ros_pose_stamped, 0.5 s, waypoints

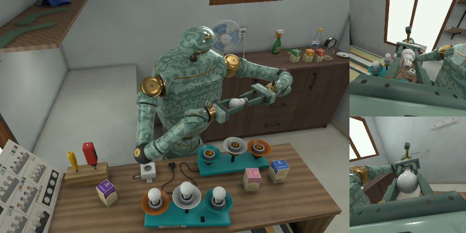R 401 25 364, 1 100 1, 100 -2 0, 49. L 401 78 365, 1 -100 0, -100 -1 -1, 42. Base. Camera 1027 -581 949, -71 35 -61, 47 88 -3
right_pose: {position: {x: 0.4005, y: 0.0250, z: 0.3638}, orientation: {x: -0.499, y: -0.494, z: -0.508, w: 0.498}}
right_gripper: {position: 0.0485}
left_pose: {position: {x: 0.4008, y: 0.0783, z: 0.3655}, orientation: {x: 0.501, y: -0.500, z: 0.503, w: 0.496}}
left_gripper: {position: 0.0417}
base: {forward: 0.0000, left: 0.0000, turn_left: 0.000}

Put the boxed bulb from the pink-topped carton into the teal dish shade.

right_pose: {position: {x: 0.3931, y: -0.0167, z: 0.3562}, orientation: {x: -0.430, y: -0.626, z: -0.370, w: 0.535}}
right_gripper: {position: 0.0437}
left_pose: {position: {x: 0.4009, y: 0.1079, z: 0.3652}, orientation: {x: 0.501, y: -0.499, z: 0.503, w: 0.497}}
base: {forward: 0.0000, left: -0.0001, turn_left: 0.000}
